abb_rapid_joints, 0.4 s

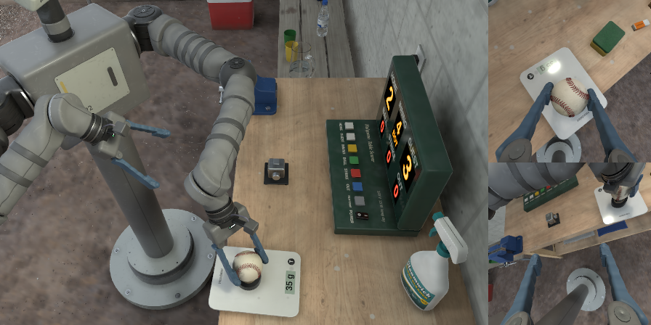R joints 82 43 -61 140 108 -95 -86, 400 -25 1120, 35 53 -77, 57 -78 -28, 124. L joints 88 7 -93 69 -139 85 35, 706 -36 965, 47 -6 -88, -12 -99 0, 69. Camera 1023 -298 1843, -48 43 -77, 72 69 -6
T_ROB_R: MoveAbsJ [82.2,42.6,-60.6,139.9,107.9,-94.9,-85.8], vmax, fine, tool0;
T_ROB_R: g_MoveTo 124.0;
T_ROB_L: MoveAbsJ [88.5,7.3,-92.7,69.4,-139.0,84.9,35.2], vmax, fine, tool0;
T_ROB_L: g_MoveTo 69.1;

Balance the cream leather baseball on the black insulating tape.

T_ROB_L: MoveAbsJ [87.9,7.3,-92.8,69.3,-139.3,84.4,35.5], vmax, fine, tool0;
T_ROB_L: g_MoveTo 56.5;
